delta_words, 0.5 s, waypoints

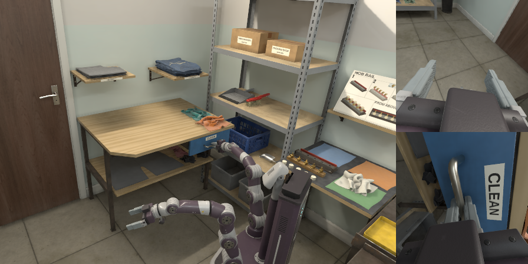R 184 1047 1974, -60 31 74, -20 -95 24, 12. L -274 1026 1092, -93 37 -9, -10 -1 100, 92. Base. Camera 1744, 3 43 90, 100 -6 0

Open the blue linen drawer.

R right 21 down 1 near 25 tipaway 0 close 4 L away 1 B499500500
